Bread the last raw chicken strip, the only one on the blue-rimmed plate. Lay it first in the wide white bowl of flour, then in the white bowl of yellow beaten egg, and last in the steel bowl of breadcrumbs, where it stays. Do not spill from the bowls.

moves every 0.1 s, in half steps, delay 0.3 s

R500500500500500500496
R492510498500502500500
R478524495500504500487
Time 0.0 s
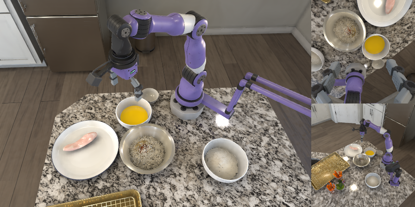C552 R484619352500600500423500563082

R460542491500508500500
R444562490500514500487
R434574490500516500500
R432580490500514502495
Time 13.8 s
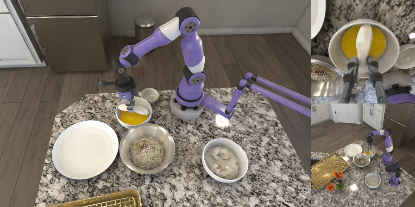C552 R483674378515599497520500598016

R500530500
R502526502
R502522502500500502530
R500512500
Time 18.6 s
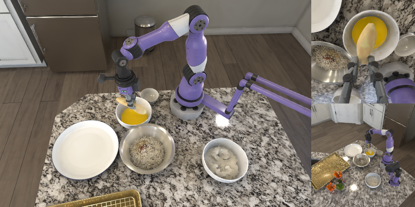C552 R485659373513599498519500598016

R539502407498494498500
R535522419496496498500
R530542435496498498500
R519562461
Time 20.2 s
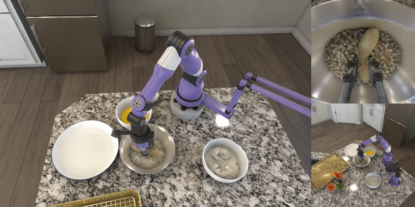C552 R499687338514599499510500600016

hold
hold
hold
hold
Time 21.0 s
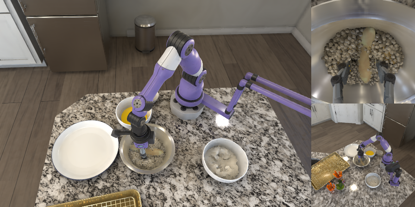C552 R499687338514599499510500600045

R500468500500502500504
R502452502
R504440502498500498518
R506426504
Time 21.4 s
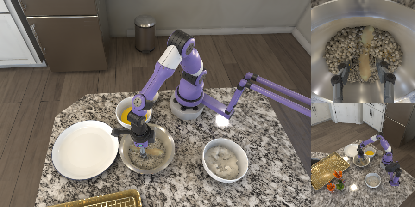C552 R499685338514599499510500599045

R510418508500500498529
R510420512
R511428516502500500507
R509446516
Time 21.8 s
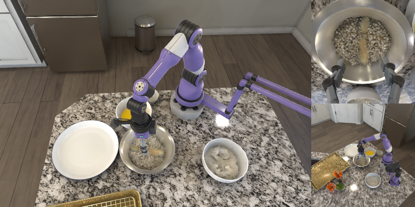C552 R499672339514599498511501599063

R504466512502500500500
R502484506
hold
R500500500
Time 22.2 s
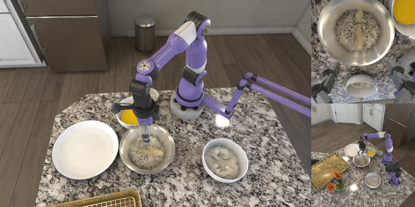C552 R502656342514599498511500599081

hold
hold
hold
hold
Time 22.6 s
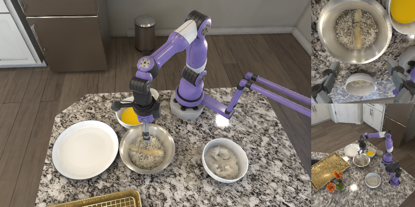C552 R502655342514599499511500599081

hold
hold
hold
hold
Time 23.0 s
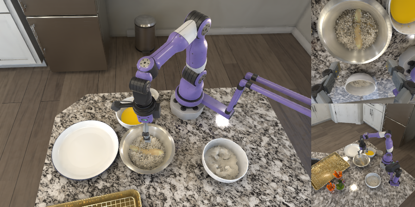C552 R502655342514599499511500599081

hold
hold
hold
hold
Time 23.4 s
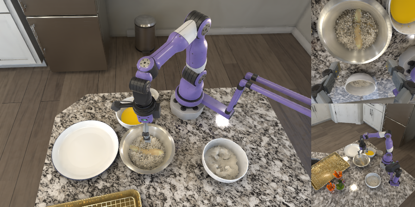C552 R502655342514599499511500599081

hold
hold
hold
hold
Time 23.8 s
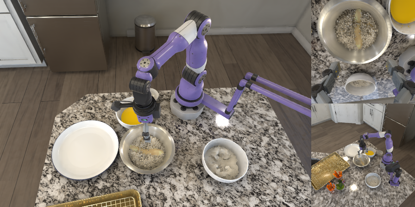C552 R502655342514599499511500599081

done
